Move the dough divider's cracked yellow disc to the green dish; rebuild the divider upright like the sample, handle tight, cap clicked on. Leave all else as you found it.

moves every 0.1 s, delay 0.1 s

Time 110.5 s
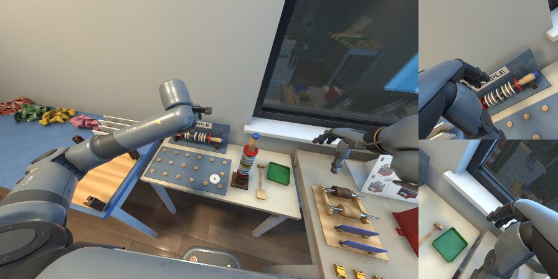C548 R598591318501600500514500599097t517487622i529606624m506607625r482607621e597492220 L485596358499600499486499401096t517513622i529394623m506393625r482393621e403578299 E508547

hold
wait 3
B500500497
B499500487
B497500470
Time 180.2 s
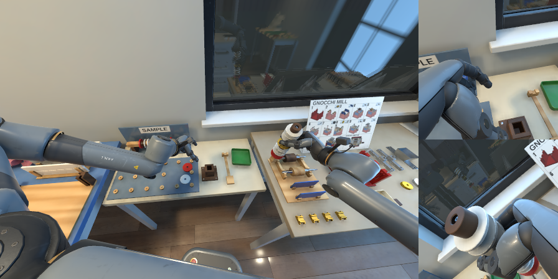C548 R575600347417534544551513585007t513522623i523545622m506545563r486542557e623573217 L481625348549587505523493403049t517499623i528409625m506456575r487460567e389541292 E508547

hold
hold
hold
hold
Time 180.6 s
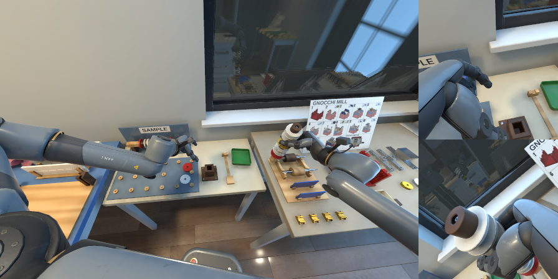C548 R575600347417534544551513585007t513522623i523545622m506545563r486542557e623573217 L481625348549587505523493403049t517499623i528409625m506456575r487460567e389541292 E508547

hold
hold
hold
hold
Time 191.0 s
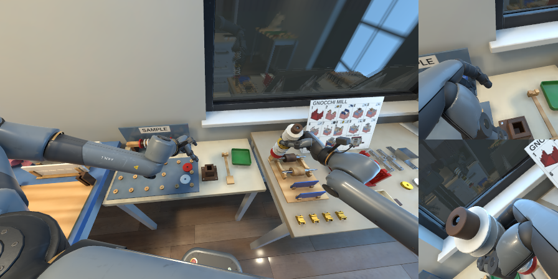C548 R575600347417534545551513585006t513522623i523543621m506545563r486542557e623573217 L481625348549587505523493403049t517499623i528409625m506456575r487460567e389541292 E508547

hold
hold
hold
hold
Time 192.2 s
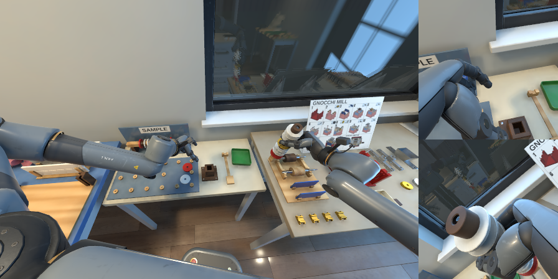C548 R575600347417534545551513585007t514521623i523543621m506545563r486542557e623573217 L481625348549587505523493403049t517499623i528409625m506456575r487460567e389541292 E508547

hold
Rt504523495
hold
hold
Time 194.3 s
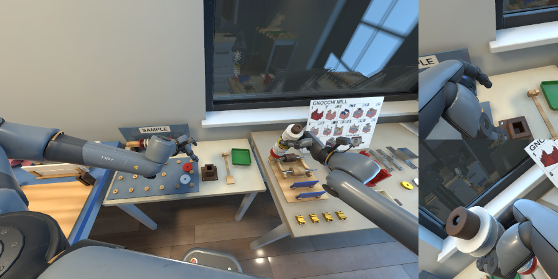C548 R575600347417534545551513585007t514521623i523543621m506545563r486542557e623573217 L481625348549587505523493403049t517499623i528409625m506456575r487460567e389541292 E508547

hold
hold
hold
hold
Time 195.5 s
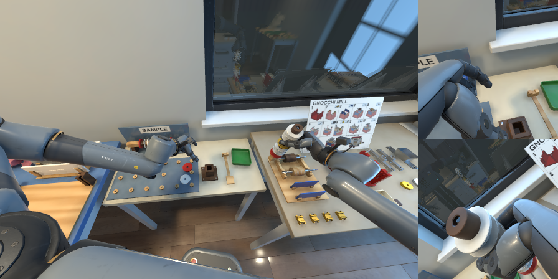C548 R575600347417534545551513585007t514521623i523543621m506545563r486542557e623573217 L481625348549587505523493403049t517499623i528409625m506456575r487460567e389541292 E508547

R497498499
R494498500
R490498500
R485497500499501500500
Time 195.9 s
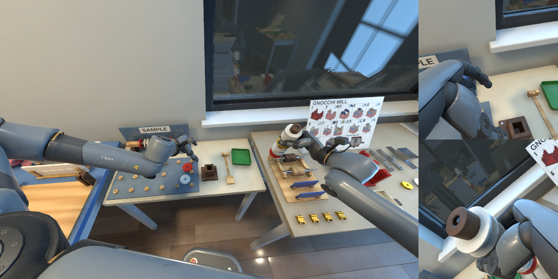C548 R572600347417534545551513585007t514521623i523543621m506545563r486542557e622576217 L481625348549587505523493403049t517499623i528409625m506456575r487460567e389541292 E508547

R478497501498501500500
R474496501498501500500e492520508
R472496501498501501500e491520509
R471497501e489522510
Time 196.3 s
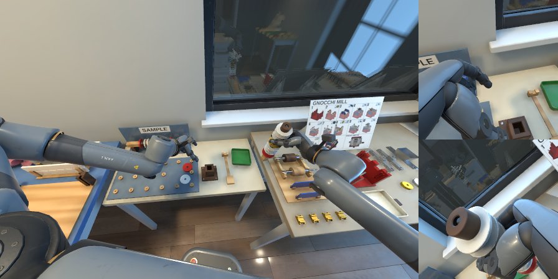C548 R562599347418535545553516584007t514521623i523543621m506545563r486542557e619585220 L481625348549587505523493403049t517499623i528409625m506456575r487460567e389541292 E508547

R471497501499501500500i498483490
R471498501498501500500
R471499501498501501500
R470499501498501501500
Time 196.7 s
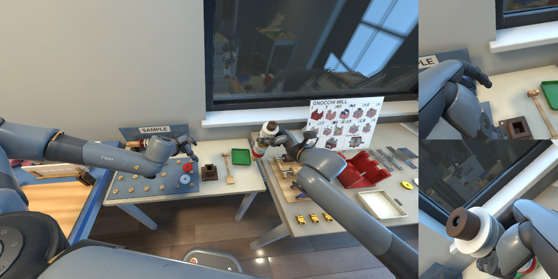C548 R549599348418535545554519582007t513521623i523543621m506545563r486542557e612595226 L481625348549587505523493403049t517499623i528409625m506456575r487460567e389541292 E508547

R470500501498501500500
R470501502498501500500e486516517
R471502502498501501500
R472502501498501501500
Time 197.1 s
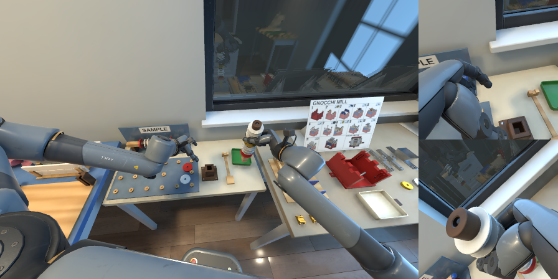C548 R538599349419536546555522581007t513521623i523543621m506545563r486542557e607601231 L481625348549587505523493403049t517499623i528409625m506456575r487460567e389541292 E508547

R471502501498501500500
R471501501498501500500
R471501501
R471502501498501501500e482510515
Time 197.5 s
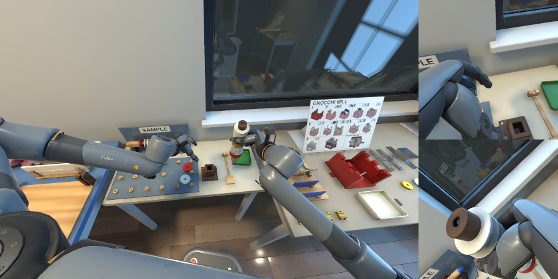C548 R524601350419537546556525579007t513521623i523543621m506545563r486542557e597609239 L481625348549587505523493403049t517499623i528409625m506456575r487460567e389541292 E508547

R471502501e482508516
R471501501498501500500
R471502501498501500500
R472502501498501501500
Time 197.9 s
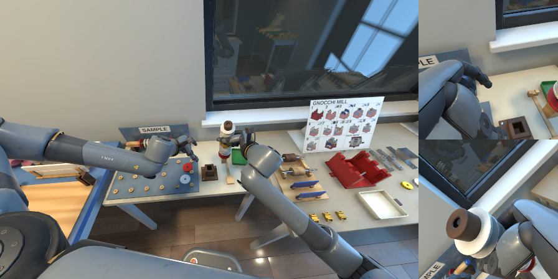C548 R511602351420538546557528577007t513521623i523543621m506545563r486542557e588613246 L481625348549587505523493403049t517499623i528409625m506456575r487460567e389541292 E508547

R472502501498501501500
R474501500498501500500e482504513
R478501500e486502512
R483501501499500500500e488501509
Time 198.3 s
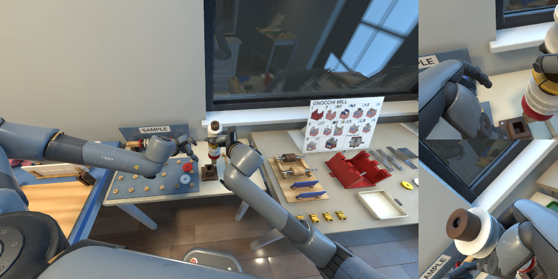C548 R500603351420538546558530576007t513521623i523543621m506545563r486542557e580615251 L481625348549587505523493403049t517499623i528409625m506456575r487460567e389541292 E508547

R488500500499500501500e491501505
R494499499e495501503
R498500499e498500502
hold
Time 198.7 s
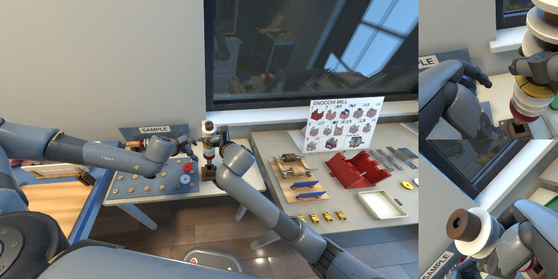C548 R497604352420538546558532575007t513521623i523543621m506545563r486542557e577616252 L481625348549587505523493403049t517499623i528409625m506456575r487460567e389541292 E508547

hold
R500499499
hold
hold
hold
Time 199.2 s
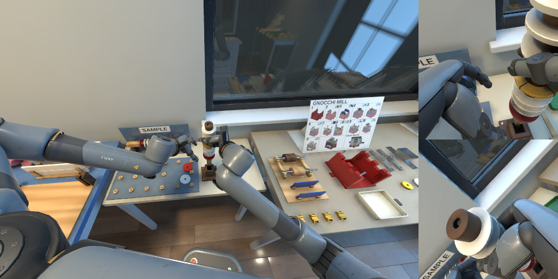C548 R496604352420538546558532575007t513521623i523543621m506545563r486542557e577616252 L481625348549587505523493403049t517499623i528409625m506456575r487460567e389541292 E508547

hold
hold
hold
hold
hold
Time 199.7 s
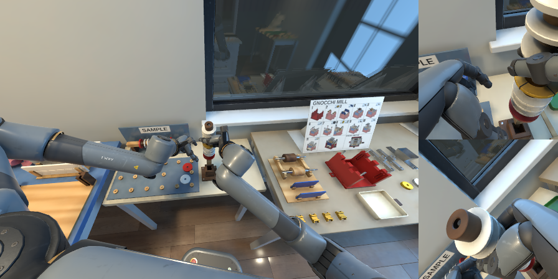C548 R496604352420538546558532575007t513521623i523543621m506545563r486542557e577616252 L481625348549587505523493403049t517499623i528409625m506456575r487460567e389541292 E508547

hold
hold
hold
hold
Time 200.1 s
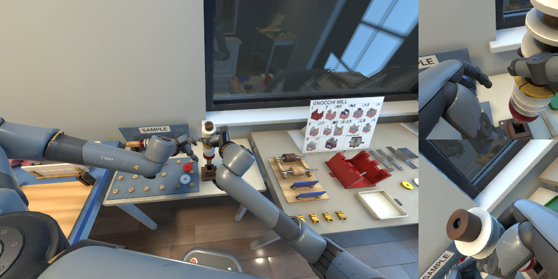C548 R496604352420538546558532575007t513521623i523542621m506545563r486542557e577616252 L481625348549587505523493403049t517499623i528409625m506456575r487460567e389541292 E508547

R500498499
hold
hold
hold
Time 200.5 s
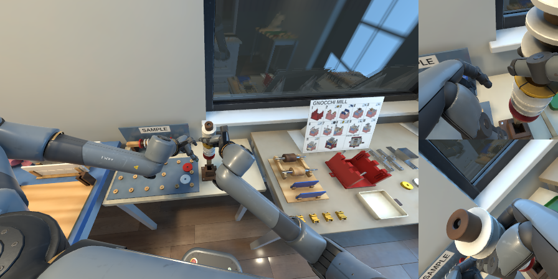C548 R496604352420538546558532575007t513521623i523542621m506545563r486542557e577616252 L481625348549587505523493403049t517499623i528409625m506456575r487460567e389541292 E508547

hold
hold
hold
hold
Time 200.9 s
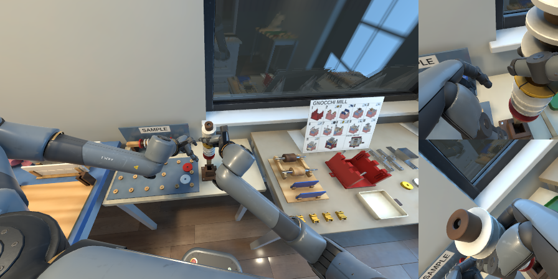C548 R496604352420538546558532575007t513521623i523542621m506545563r486542557e577616252 L481625348549587505523493403049t517499623i528409625m506456575r487460567e389541292 E508547

hold
hold
hold
hold
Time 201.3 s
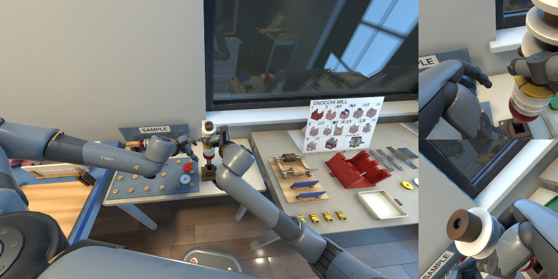C548 R496604352420538546558532575007t513521623i523542621m506545564r486542557e577616252 L481625348549587505523493403049t517499623i528409625m506456575r487460567e389541292 E508547

hold
Rt504524494i499484490
hold
hold
hold
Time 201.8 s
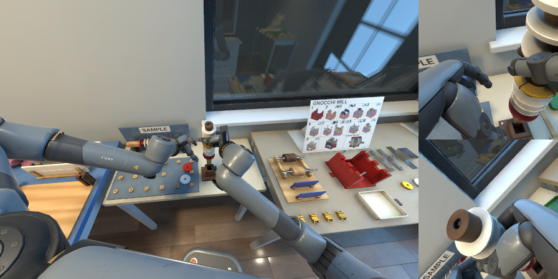C548 R496604352420538546558532575007t513521623i523542621m506546564r486542557e577616252 L481625348549587505523493403049t517499623i528409625m506456575r487460567e389541292 E508547

hold
hold
hold
hold
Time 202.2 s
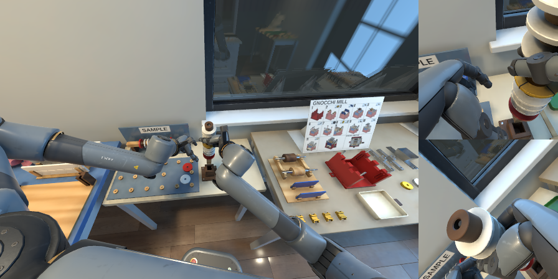C548 R496604352420538546558532575007t513521623i523542621m506546564r486542557e577616252 L481625348549587505523493403049t517499623i528409625m506456575r487460567e389541292 E508547

hold
hold
hold
hold
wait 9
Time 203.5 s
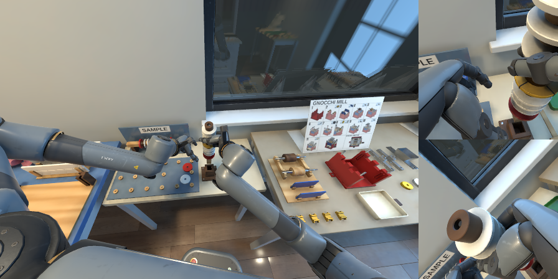C548 R496604352420538546558532575007t513521623i523542621m506546564r486542557e577616252 L481625348549587505523493403049t517499623i528409625m506456575r487460567e389541292 E508547

hold
hold
hold
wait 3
Ri499485491
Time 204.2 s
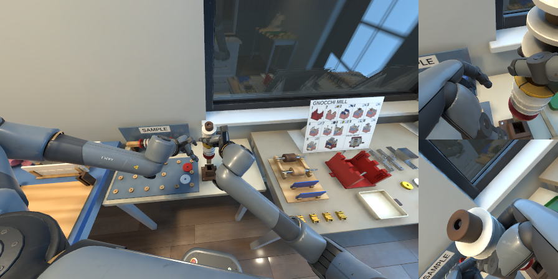C548 R496604352420538546558532575007t513521623i523542621m506546564r486542557e577616252 L481625348549587505523493403049t517499623i528409625m506456575r487460567e389541292 E508547

hold
R500500499
R501501500499500499500
R501502500
R501504500498500500500
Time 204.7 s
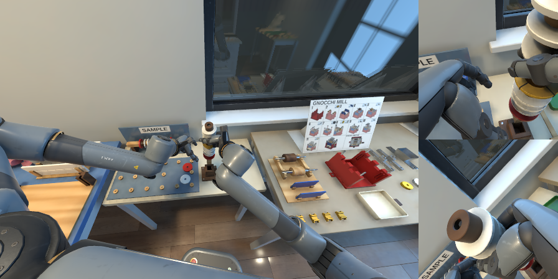C548 R497604352420539546558532575007t513521623i523542621m506546564r486542557e577616252 L481625348549587505523493403049t517499623i528409625m506456575r487460567e389541292 E508547

R501506500497500500500
R501506500
R501506500498500499500
R501507500497500499500
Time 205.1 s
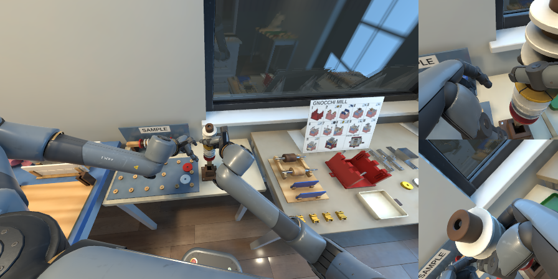C548 R497608352420540544558535574007t513521623i523542621m506546564r486542557e577616252 L481625348549587505523493403049t517499623i528409625m506456575r487460567e389541292 E508547

R500505501497500500500
R500503501
R501501500
R501500499
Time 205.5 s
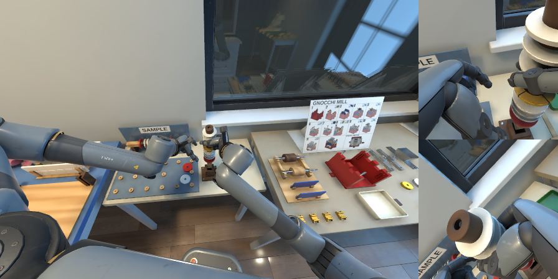C548 R497610352420541543558537573007t513521623i523542621m506546564r486542557e577616252 L481625348549587505523493403049t517499623i528409625m506456575r487460567e389541292 E508547

hold
hold
hold
hold
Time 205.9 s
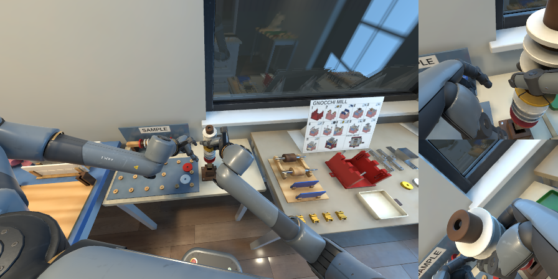C548 R497610352420541543558537573007t513521623i523542621m506546564r486542557e577616252 L481625348549587505523493403049t517499623i528409625m506456575r487460567e389541292 E508547

hold
hold
hold
hold
hold
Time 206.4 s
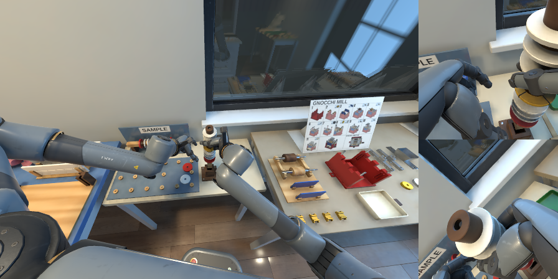C548 R497610352420541543558537573007t513521623i523542621m506546564r486542557e577616252 L481625348549587505523493403049t517499623i528409625m506456575r487460567e389541292 E508547

hold
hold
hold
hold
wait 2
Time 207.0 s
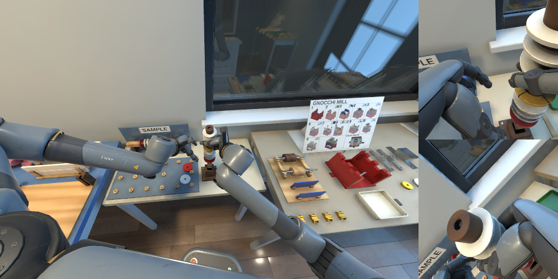C548 R497610352420541543558537573007t513521623i523542621m506546564r486542557e577616252 L481625348549587505523493403049t517499623i528409625m506456575r487460567e389541292 E508547

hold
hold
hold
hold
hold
